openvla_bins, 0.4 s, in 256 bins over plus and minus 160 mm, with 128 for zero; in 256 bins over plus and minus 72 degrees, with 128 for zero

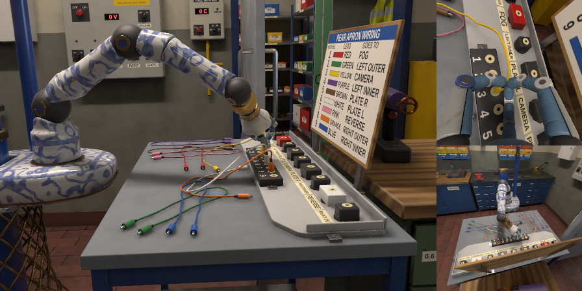R 154 -15 1286, 41 52 75, 85 9 -52, 2, tips 0 -14 134, 4 1 134, -7 4 135. Base. Camera 1203, -3 -97 -22

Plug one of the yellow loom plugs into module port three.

120 130 116 113 126 137 1 128 128 128 128 128 128 128 128 127 128 128 128
